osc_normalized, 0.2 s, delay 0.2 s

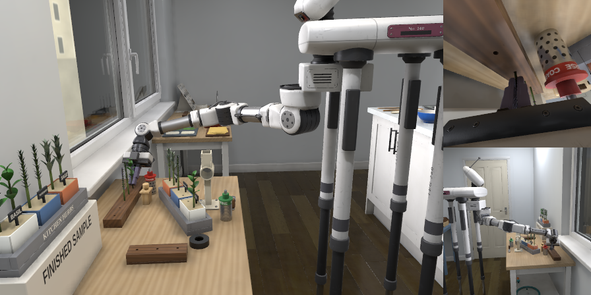R 875 -64 56, 5 65 -76, -100 7 0, 4. Base. Camera 320 1207 539, 15 -96 -25, -99 -15 -3

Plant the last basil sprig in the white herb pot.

[-0.073, 0.052, 0.136, -0.002, -0.001, 0.158, 0.89, 0.000, 0.000, 0.000]
